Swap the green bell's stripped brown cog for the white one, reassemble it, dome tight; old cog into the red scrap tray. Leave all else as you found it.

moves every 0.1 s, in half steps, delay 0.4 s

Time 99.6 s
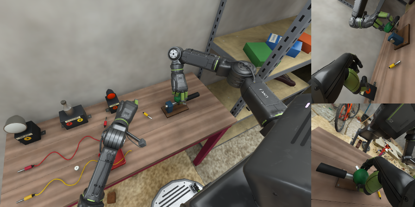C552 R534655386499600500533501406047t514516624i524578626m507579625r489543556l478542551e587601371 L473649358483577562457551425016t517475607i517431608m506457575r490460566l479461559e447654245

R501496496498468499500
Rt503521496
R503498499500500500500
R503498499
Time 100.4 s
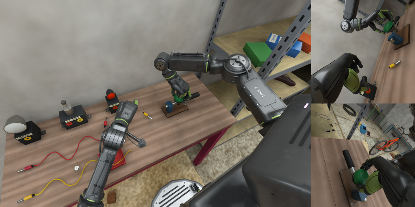C552 R534654386500600500590500457047t513516624i524577625m507579625r489543556l478542551e576592367 L473649358483577562457551425016t517475607i517431608m506457575r490460566l479461559e447654245

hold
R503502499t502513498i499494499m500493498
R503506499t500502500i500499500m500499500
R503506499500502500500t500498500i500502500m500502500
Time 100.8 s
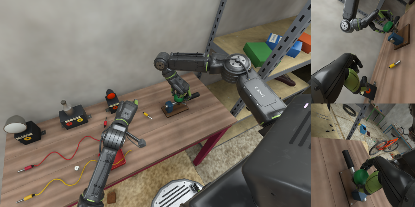C552 R533653386500600500590500457047t514516624i524577625m507579625r489543556l478542551e576592367 L473649358483577562457551425016t517475607i517431608m506457575r490460566l479461559e447654245

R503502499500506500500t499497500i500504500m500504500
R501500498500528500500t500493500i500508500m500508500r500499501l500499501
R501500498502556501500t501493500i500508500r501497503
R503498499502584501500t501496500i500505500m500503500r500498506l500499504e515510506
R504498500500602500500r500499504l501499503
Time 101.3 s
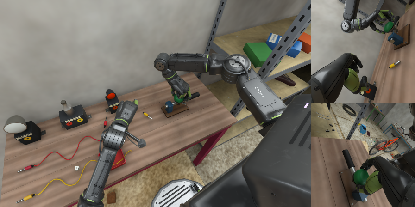C552 R534654386500600500590500457050t514514624i524578625m507580625r489543556l478542551e576592367 L473649358483577562457551425016t517475607i517431608m506457575r490460566l479461559e447654245

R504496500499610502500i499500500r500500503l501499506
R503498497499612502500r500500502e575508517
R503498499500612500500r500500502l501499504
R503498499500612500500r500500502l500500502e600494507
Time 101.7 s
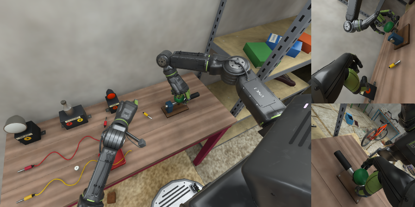C552 R533655386500600501568500427064t515507624i524586625m507587625r490540559l478541552e577594368 L473649358483577562457551425016t517475607i517431608m506457575r490460566l479461559e447654245

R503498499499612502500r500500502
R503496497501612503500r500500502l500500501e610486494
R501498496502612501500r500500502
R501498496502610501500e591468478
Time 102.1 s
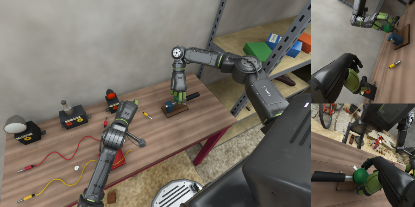C552 R533655386501600500482500402064t515507624i523586625m507586625r490540563l479539558e598596371 L473649358483577562457551426016t517475607i517431608m506457575r490460566l479461559e447654245

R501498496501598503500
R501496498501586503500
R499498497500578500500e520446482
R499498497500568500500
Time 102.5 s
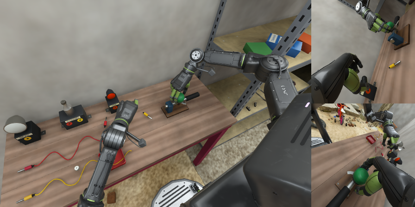C552 R534655386501600500416501446063t515508624i523586625m507586625r490540565l478539560e619591369 L473649358483577562457551426016t517475607i517431608m506457575r490460566l479461559e447654245

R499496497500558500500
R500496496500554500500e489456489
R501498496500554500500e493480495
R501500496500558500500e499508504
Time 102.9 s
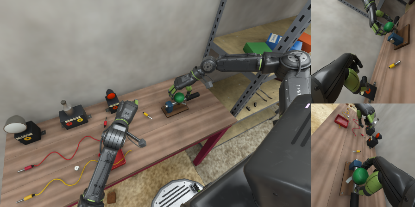C552 R534655386501600500400501500063t515508624i523586625m507586625r490540566l478539560e625584365 L473649358483577562457551425016t517475607i517431608m506457575r490460566l479461559e447654245

R501498498500562500500e498528510
R500496500502564501500e492538514
R500496500502576501500e476538518
R498498499500594500500
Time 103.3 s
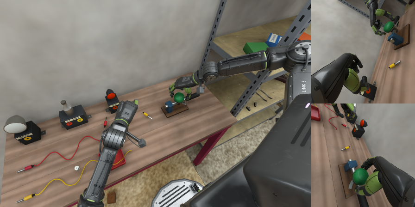C552 R534655386501600500410501545063t515508624i523586625m507586625r490540566l478539560e624576363 L473649358483577562457551425016t517475607i517431608m506457575r490460566l479461559e447654245

R498498499500608500500
R498496499502612501500e393492514
R499498497500612500500
R499498497501612498500e396496502
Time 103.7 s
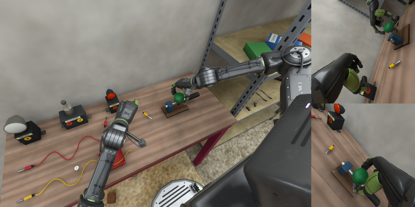C552 R534655386500600500438500578063t515508624i523586625m507586625r490540566l478539560e622582366 L473649358483577562457551425016t517475607i517431608m506457575r490460566l479461559e447654245

R501500496499614497500e399494495
R501498498501612498500
R501498498500612500500e422514491
R501500496498612499500e429502485
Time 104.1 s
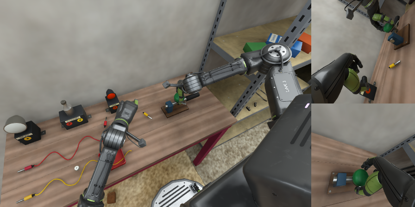C552 R534654386499600500513500599063t515508624i523586625m507586625r490540566l478539560e603582369 L473649358483577562457551425016t517475607i517431608m506457575r490460566l479461559e447654245

R503498499500602500500e440494483
R501496498500584500500
R501496498500556500500e475504492
R503498499500524500500
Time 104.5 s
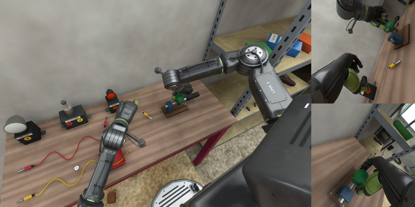C552 R534655386500600500582500557063t515508624i523586625m507586625r490540566l478539560e584583368 L473649358483577562457551425016t517475607i517431608m506457575r490460566l479461559e447654245

hold
R503498499500500500500
hold
hold
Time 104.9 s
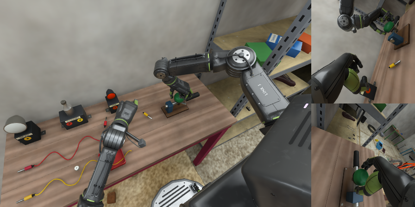C552 R533655386500600500600500498063t515508624i523586625m507586625r490540566l478539560e575583365 L473649358483577562457551425016t517475607i517431608m506457575r490460566l479461559e447654245

R503500499t500512500i500488500m500488500
R503502499t500506500i500497500m500497500
R503500499500498500500t500503500i500496500m500497500
R503498499500494500500t500502500i500499500m500498500
R503498499500472500500t501511499i500493500m499493499r500501498l501500498
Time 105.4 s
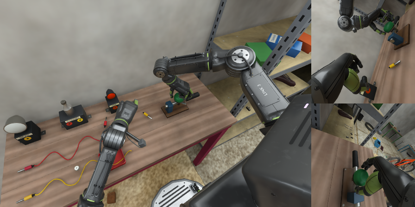C552 R533654386500600500600500496063t515508624i523586625m507586625r490540566l478539560e575582365 L473649358483577562457551425016t517475607i517431608m506457575r490460566l479461559e447654245

R503498499499444502500t501519497i499490499m499489498r500500497
R503498499499416502500t501522496i499489498m499489497l501500497
R503498499500398500500t501522496i499488498m500488497r500500497e540466501
R503498499502390501500r500500497l501500497
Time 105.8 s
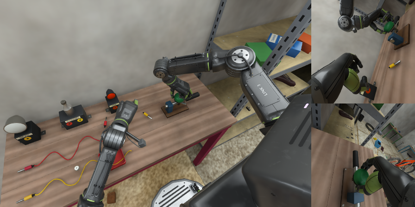C552 R534655386500600500600500498053t515513624i523580625m507581625r490540566l478539560e575582365 L473649358483577562457551425016t517475607i517431608m506457575r490460566l479461559e447654245

R501498498500390500500e564468502
R503498499500390500500t501522496r500500497l500500498
R503498499500388500500l500500498e597506510
R503498499500388500500
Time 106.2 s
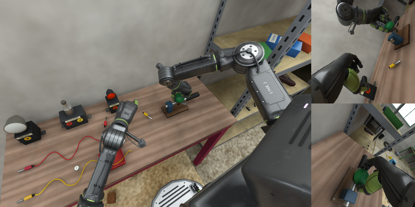C552 R534655386500600500585500552048t515515624i524578625m506579625r490540563l479539557e581577365 L473649358483577562457551426016t517475607i517431608m506457575r490460566l479461559e447654245

R503498499499390502500r500501498l500501498e613534504
R503498499499392502500
R502498501499396502500
R502498501500408500500r500501499l500501499
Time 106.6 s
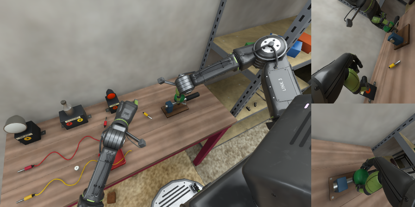C552 R534655386500600500519500598048t515515624i524578625m506579625r490540559l479539554e598574366 L473649358483577562457551426016t517475607i517431608m506457575r490460566l479461559e447654245

R500498500500424500500
R500498500499432502500
R502498501499434502500r499501499l500501499
R501498503500436500500e516530502
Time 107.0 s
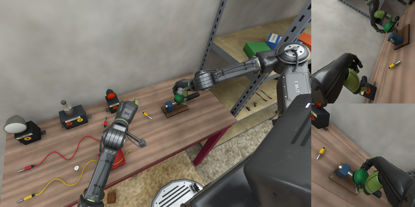C552 R534655386500600500436500577048t515515624i524578625m506579625r490541558l479540552e623580365 L473649358483577562457551425016t517475607i517431608m506457575r490460566l479461559e447654245

R499498502502438501500e510552508
R501498498500436500500e505564510
R501498498500426500500e490572513
R499498497500418500500e474576518 Le500502500
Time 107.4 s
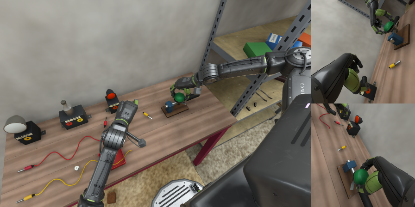C552 R534655386500600500409500541048t515515624i524578625m506579625r490542557l478541551e627582364 L473649358483577562457551425016t517475607i517431608m506457575r490460566l479461559e447654245

R500498496499408502500
R501496496499398502500
R499496497502390501500
R499498497502388501500
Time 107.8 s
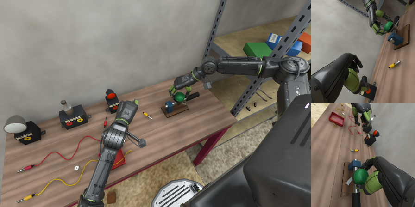C552 R534655386501600500400501494048t515515624i524578625m506579625r490542556l478542551e628594366 L473649358483577562457551425016t517475607i517431608m506457575r490460566l479461559e447654245

R499498497500388500500e384492510
R499496497501386498500
R500496500503386499500e389486493
R501496498503388499500e402482487
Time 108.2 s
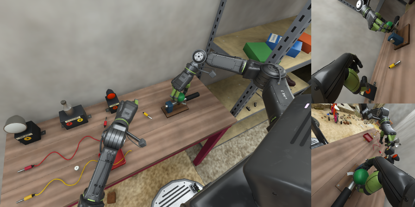C552 R534655386500600500429500429048t515515624i524578625m506579625r490542556l478542551e614604371 L473649358483577562457551425016t517475607i517431608m506457575r490460566l479461559e447654245

R503496499503388499500e419466483
R502494501504386500500e434452482
R502492501504396500500e455450484
R502492501503414499500e472464489
